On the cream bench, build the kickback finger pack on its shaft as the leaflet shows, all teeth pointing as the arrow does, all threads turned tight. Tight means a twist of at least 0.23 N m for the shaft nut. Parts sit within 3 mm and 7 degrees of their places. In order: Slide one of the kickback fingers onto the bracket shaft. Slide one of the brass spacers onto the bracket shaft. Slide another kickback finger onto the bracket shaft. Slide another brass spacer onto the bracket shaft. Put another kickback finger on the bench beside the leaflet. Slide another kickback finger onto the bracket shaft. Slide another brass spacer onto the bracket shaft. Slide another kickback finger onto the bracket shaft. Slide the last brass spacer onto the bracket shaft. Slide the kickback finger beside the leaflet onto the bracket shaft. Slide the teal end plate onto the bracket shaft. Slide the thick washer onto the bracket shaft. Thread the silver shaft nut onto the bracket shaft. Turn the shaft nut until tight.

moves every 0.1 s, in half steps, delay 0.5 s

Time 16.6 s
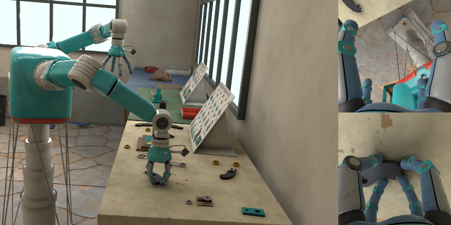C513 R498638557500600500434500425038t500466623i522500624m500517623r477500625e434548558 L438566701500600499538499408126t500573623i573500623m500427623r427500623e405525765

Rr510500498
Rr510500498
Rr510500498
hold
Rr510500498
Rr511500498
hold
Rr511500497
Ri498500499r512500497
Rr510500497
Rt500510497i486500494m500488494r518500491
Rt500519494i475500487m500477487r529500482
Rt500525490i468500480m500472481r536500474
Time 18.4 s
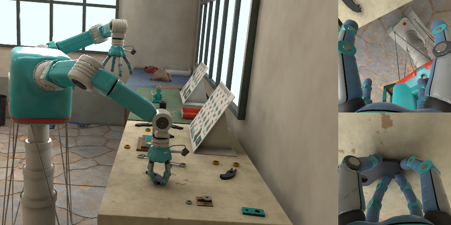C513 R498638557500600500433500425030t500466623i522500623m500509620r484500625e434548558 L438566701500600499538499408126t500573623i573500623m500427623r427500623e405525765

R498488498
R498470500
R489448511500502500500
R478436529500506500500i469499481r534499476
R464438552502512498500i469499481m501481487r534499476
R455446571502516500500i469499481r534499476
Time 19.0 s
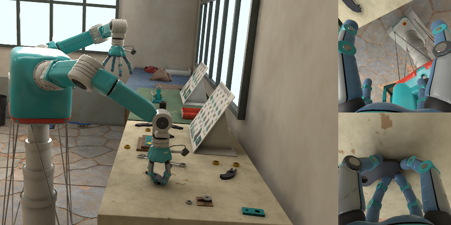C513 R498637557500600499433499425029t500467623i521500623m500509620r485500625e434548557 L438566701500600499538500408126t500573623i573500623m500427623r427500623e405525765

R454452585502518500500i469498481m501481488r534498476
R456456589502520500500i469498481m501481488r534498476
R458458591502520500500i469498481m501481488r534498476
R462460594500520500500i469498481m501481487r534498476
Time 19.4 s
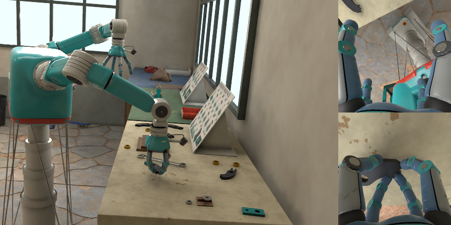C513 R494626563500600499430500429029t500467623i521500623m500509620r484500625e427543555 L438566701500600500538500408126t500573623i573500623m500427623r427500623e405525765

R466462594500520502500i469498481m501481487r534498476
R468464596502520502500i469498481m501481487r534498476
R472466596502520500500i469498481m501481487r534498476
R473466598502520500500i468497481m501481487r534498476
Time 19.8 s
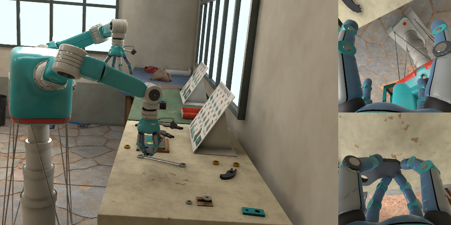C513 R485617582501600500421501439029t500467623i521500623m500509620r484500625e421539553 L438566701500600500538500408126t500573623i573500623m500427623r427500623e405525765

R477464601502518500500i468497481m501481487r534497476
R481464601502518500500i468497481m501481487r534497476e552494534
R485466601502520500500i468497481m501482488r534497476e559492544
R487466601502520500500i468497481m501482488r534497476
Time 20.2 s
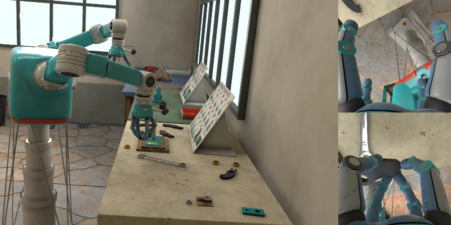C513 R478610602501600499413500451029t500467623i521500623m500509620r484500625e424539555 L438566701500600500538500408126t500573623i573500623m500427623r427500623e405525765

R492470596502518502500i468497481m502482488r534497476
R496472586502516500500i468497481m502482488r534497476
R499476572502512500500i468497481m502482488r534497476
R500480554502508500500i468497481m502482488r534497476
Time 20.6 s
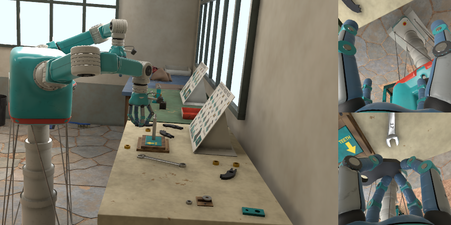C513 R474603624501600500407501464029t500467623i521500623m500509620r484500625e436538562 L438566701500600500538500408126t500573623i573500623m500427623r427500623e405525765

R500486530i468496481m502482488r534497476
Ri468496480m502482488r534496476
Ri468496480m502482488r534496476
Ri468496480m502482488r534496476
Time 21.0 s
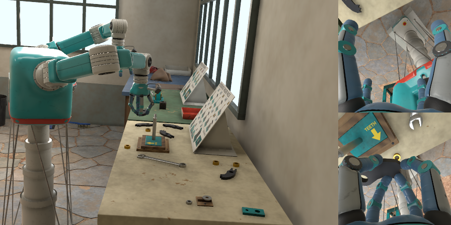C513 R473598643500600500403500475029t500467623i521500623m500509620r484500625e448538574 L438566701500600499538500408126t500573623i573500623m500427623r427500623e405525765

Ri468496480m502482488r534496476
Ri468496480m502482488r534496476
R510496499502500500500i468496480m502482488r534496476
R528496498i468496480m502483488r534496476
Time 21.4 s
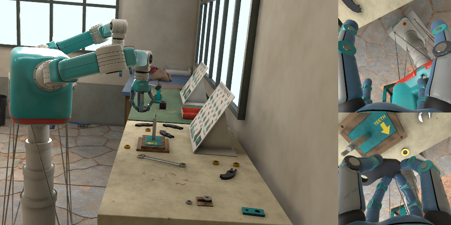C513 R473596647500600500403500477029t500467623i521500623m500509620r484500625e450537577 L438566701500600499538500408126t500573623i573500623m500427623r427500623e405525765

R542496497504500500500i468496480m502483488r534496476
R550498497504500502500i468496480m502483488r534496476
R542502499i468496480m502483488r533496476
R524508500502498500500i468496480m502483489r533496477
R510514499i468496480m502483489r533496477
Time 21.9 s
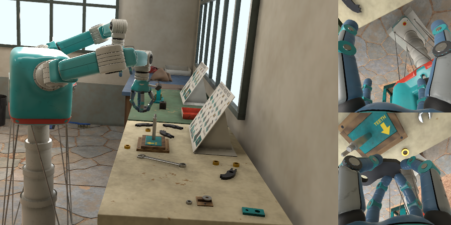C513 R475596647500600501403500477029t500467623i521500623m500509620r484500625e451538577 L438566701500600499538500408126t500573623i573500623m500427623r427500623e405525765

R502518498i468496480m502483489r533496477
R498518500i468496480m502483489r533496477
R498518500i468495480m502483489r533495477
R498516500i468495480m502484489r533495477
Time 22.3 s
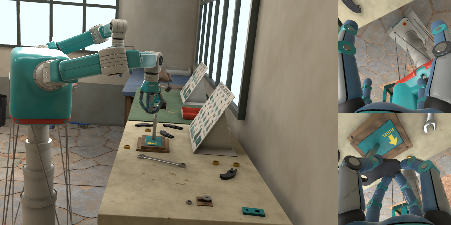C513 R484597646498600503403499476029t500467623i521500623m500509620r484500625e453540579 L438566701500600499538500408126t500573623i573500623m500427623r427500623e405525765

R498516500i468495480m502484490r533495477
R498514500i468495480m502484490r533495477
R498512500i468495480m502484490r533495477
R498516500i468495480m502484490r533495477e502500502
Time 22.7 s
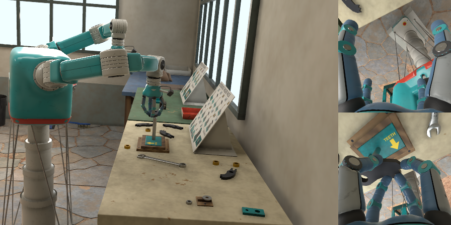C513 R485602646499600503403499476029t500467623i521500623m500509620r484500625e453541579 L438566701500600499538500408126t500573623i573500623m500427623r427500623e405525765

R498526500i468495480m502484490r533495477
R498536500i468495480m503484490r533495477
R500546500i468495480m503484490r533495477
R500548500i468495480m503484490r533495477
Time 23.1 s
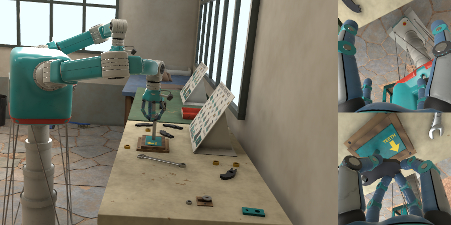C513 R485606646499600503403499476029t500467623i521500623m500509620r484500625e454543579 L438566701500600499538500408126t500573623i573500623m500427623r427500623e405525765

R500548500t500523490i468495480m503484490r533495477
R500548500i468495480m503485490r533495477
R500548500t500523491i468495480m503485490r533495477
R500542500i468495480m503485490r533495477
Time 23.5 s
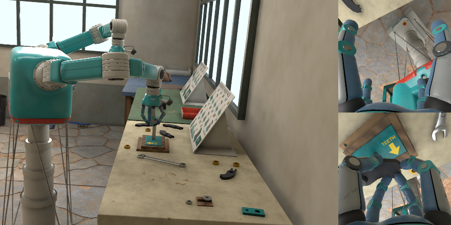C513 R485613646499600503403499476029t500467623i521500623m500509620r484500625e455545580 L438566701500600499538500408126t500573623i573500623m500427623r427500623e405525765

R500532500i468495480m503485490r533495477
R500516500i468495480m503485490r533495477
R500504500i468494480m503485491r533494478
Ri468494480m503485491r533494478
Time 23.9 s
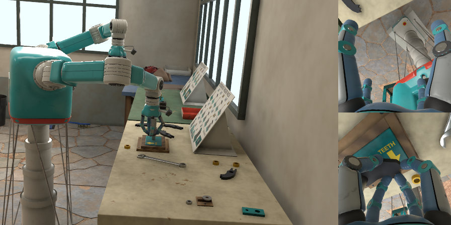C513 R485625646498600503403499476029t500467622i521500623m500509620r484500625e457550581 L438566701500600499538500408126t500573623i573500623m500427623r427500623e405525765

Ri468494480m503485491r533494478
Ri468494480m503485491r533494477
R500500500t500512497i482498492m502492496r518497491
Rt500499500i499500500m500499500r501500500
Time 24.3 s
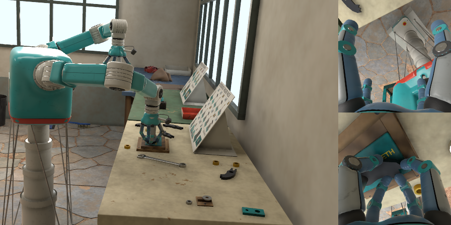C513 R485631646498600503403499475029t500467623i521500623m500509620r484500625e457553582 L438566701500600499538500408126t500573623i573500623m500427623r427500623e405525765

R500500500500502500500t500499500i501500500m500502500r499500500
Rt500498500i502500500m500503501r497500500
Rt500498499i503500499m500505500r496500499
Rt500493500i511500500m500515502r488500499
Rt500485500i520500499m500528502r472500497
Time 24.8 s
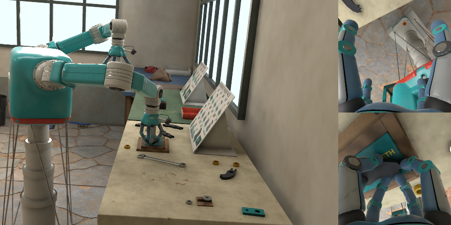C513 R485631646499600503403499475030t500466623i522500623m500509620r484500625e457553582 L438566701500600499538500408126t500573623i573500623m500427623r427500623e405525765

Rt500489500i521500499m500525502r470500496
Rt500496500i510500499r480500497
Rt500503500i501500500m500508500r495500500
Rt500506500m500504500r503500501
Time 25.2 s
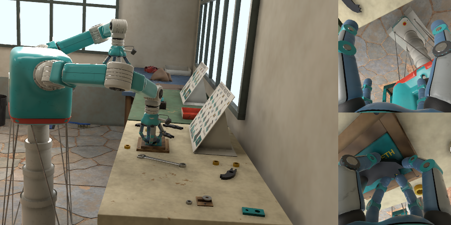C513 R485631646498600503403499476039t500462623i526500623m500514621r480500624e457553582 L438566701500600499538500408126t500573623i573500623m500427623r427500623e405525765

Rt500507500r505500501
hold
hold
hold
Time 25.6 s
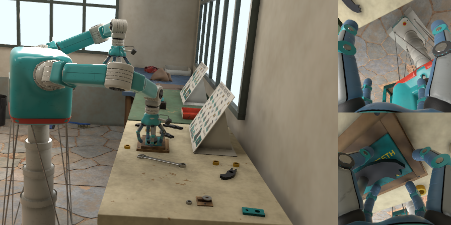C513 R485631646498600503403499476072t500453623i543500623m500538623r454500622e457553582 L438566701500600499538500408126t500573623i573500623m500427623r427500623e405525765

hold
hold
hold
R498486500
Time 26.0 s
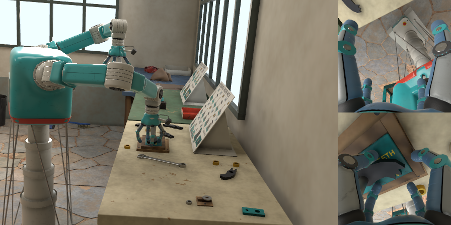C513 R485631646498600503403499476068t500459623i541500623m500540623r459500623e457553582 L438566701500600499538500408126t500573623i573500623m500427623r427500623e405525765

R498468500
R498446500
R498428498
R498410500e486456493
R496398500
R494392506
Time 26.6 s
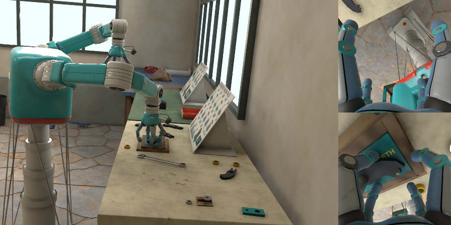C513 R485628647499600503403499476068t500459623i541500623m500540623r459500623e457552581 L438566701500600499538500408126t500573623i573500623m500427623r427500623e405525765

R489394513500500502500
R482414537502502504500
R471444570504502506500
R470476592504504506500
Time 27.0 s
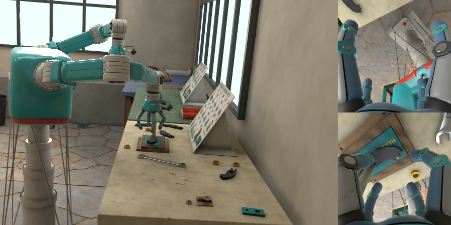C513 R485611646499600503403500476068t500459623i541500623m500540623r459500623e454543580 L438566701500600499538500408126t500573623i573500623m500427623r427500623e405525765

R475500603505504508500
R483518603505504508500
R491532600505504508500e532512584
R498544596506506506500e528522584
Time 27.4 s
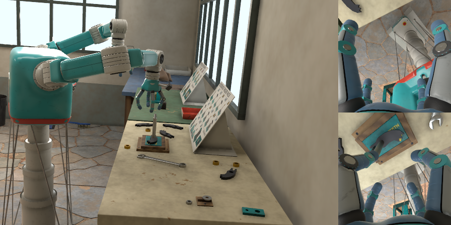C513 R481593655496600505403497477068t500459623i541500623m500540623r459500623e455538585 L438566701500600500538500408126t500573623i573500623m500427623r427500623e405525765

R504552592506506506500e525534580
R510560587505504508500
R517564581505504508500
R519568575504504506500
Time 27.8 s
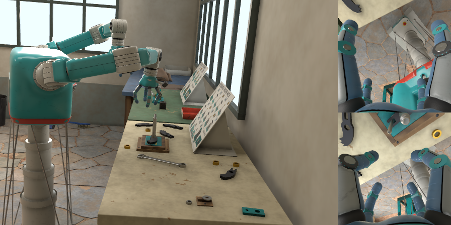C513 R477596677490599508402492480068t500459623i541500623m500540623r459500623e463540602 L438566701500600500538500408126t500573623i573500623m500427623r427500623e405525765

R522566566504504504500
R521558553504504504500
R517548539504502502500
R510532525
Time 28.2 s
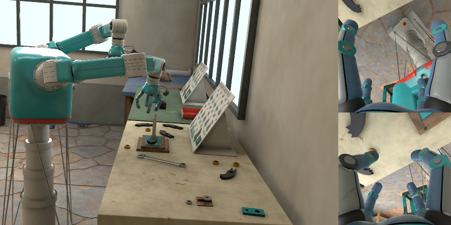C513 R479609696484598512402486483068t500459623i541500623m500540623r459500623e468548620 L438566701500600500538500408126t500573623i573500623m500427623r427500623e405525765

R503512510502500500500
hold
hold
hold
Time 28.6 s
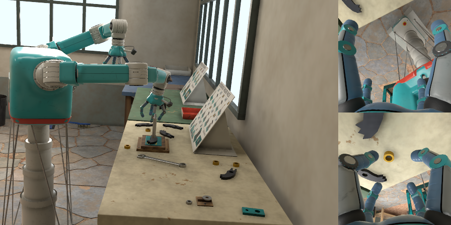C513 R483623708481597514403483485068t500459623i541500623m500540623r459500623e468558633 L438566701500600499538500408126t500573623i573500623m500427623r427500623e405525765

Rt500505500i495500500m500495500r505500500
hold
Rt500501500i499500500m500499500r502500500
Rt500505499i492500499m500492499r508500499
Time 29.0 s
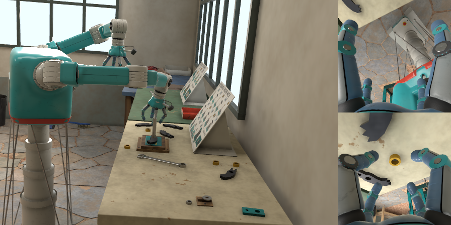C513 R484625710481597515403483485068t500459623i541500623m500540623r459500623e468560635 L438566701500600499538500408126t500573623i573500623m500427623r427500623e405525765

Rt500501500i498500500m500499500r502500500
Rt500505499i493500499m500493499r506500499
Rt500499501i502500501m500502501r498500501
hold
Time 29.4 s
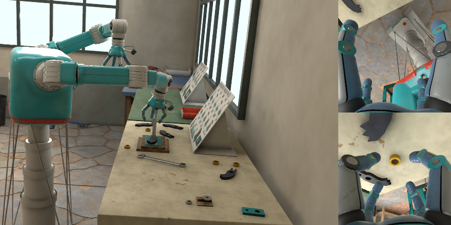C513 R484625710481597515403483485060t500463623i537500623m500537623r463500623e468560635 L438566701500600499538500408126t500573623i573500623m500427623r427500623e405525765

hold
Rt500480500i512500501r499500500
Rt500485501i513500501
Rt500480499i513500501
Rt500480497i513500500
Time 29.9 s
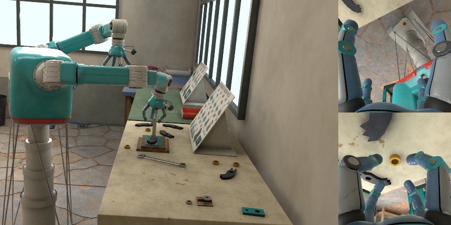C513 R484625710481597515403483485056t500465623i534500623m500534623r465500623e468559635 L438566701500600499538500408126t500573623i573500623m500427623r427500623e405525765

Rt500480496i513500499
Rt500481494i513500498
Rt500484494i513500498
Rt500487495i513500497
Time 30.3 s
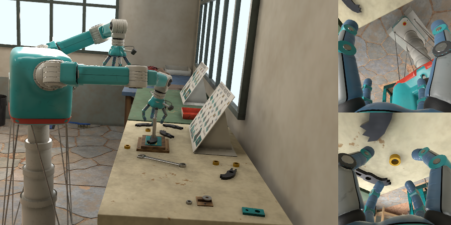C513 R484625710481597515403483485074t500448624i547500625m500535623r465500623e468559635 L438566701500600499538500408126t500573623i573500623m500427623r427500623e405525765

Rt500491496i513500496
Rt500492497i512500496
Rt500493497i512500495
Rt500494496i512500494
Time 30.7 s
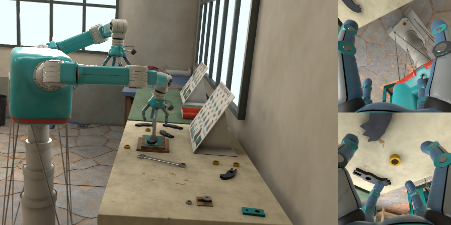C513 R484625710481597515403483485098t500424618i561500623m500535623r465500623e468559635 L438566701500600499538500408126t500573623i573500623m500427623r427500623e405525765

R498500500t500492494i513500493
R498518502t500492495i511500494
R496538502t500494496i508500496
R496548500t500494495i506500496
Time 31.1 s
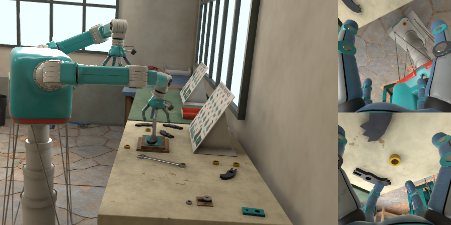C513 R484625710481597515403483485110t500412613i576500619m500535623r465500623e468559635 L438566701500600499538500408126t500573623i573500623m500427623r427500623e405525765

R496546500i506500496
R496538500t500498498i506500496
R496528500t500500499
R498512498i503500498
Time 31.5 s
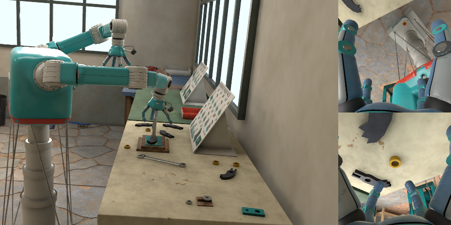C513 R484629710481597515403483485119t500403608i590500612m500535623r465500623e467562636 L438566701500600499538500408126t500573623i573500623m500427623r427500623e405525765

R500502498t500502501
hold
R498498500i499500501
R498498500500500500500i498500502
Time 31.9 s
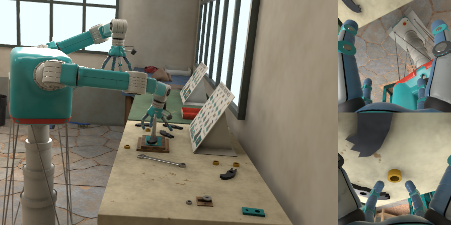C513 R483638710481597515403483485122t500400605i597500608m500535623r465500623e467567636 L438566701500600499538500408126t500573623i573500623m500427623r427500623e405525765

hold
Ri498500501m500493502r507500502
Ri499500501
Ri498500501m500492501r508500501
Ri496500503m500489499r510500500
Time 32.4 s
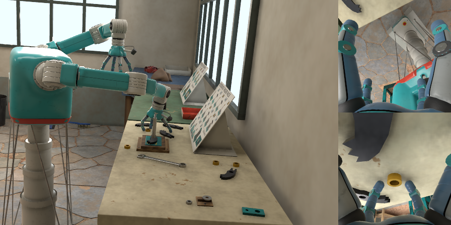C513 R483639710481597514403483485120t500402606i598500607m500535623r465500623e467567637 L438566701500600499538500408126t500573623i573500623m500427623r427500623e405525765

Ri497500502m500488498r511500499
Rm500490498r511500498
Ri501500500m500488497r512500497
Ri503500498m500487497r512500497
R498498500i503500497r511500497
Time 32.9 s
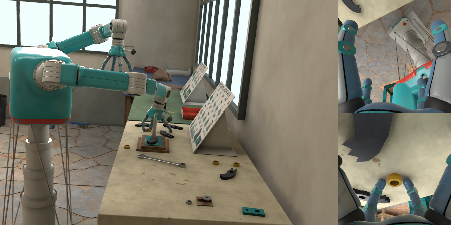C513 R483639710481597514403483485113t500402606i598500607m500529625r471500625e467567637 L438566701500600499538500408126t500573623i573500623m500427623r427500623e405525765

Ri501500499m500488496r510500497
Ri501500499
Ri503500497
hold
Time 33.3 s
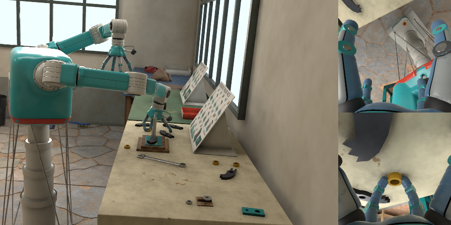C513 R483638710481597514403483485109t500402606i598500607m500524625r477500625e467567637 L438566701500600499538500408126t500573623i573500623m500427623r427500623e405525765

R498490500
R498474500
R504452496
R515434491500502500500
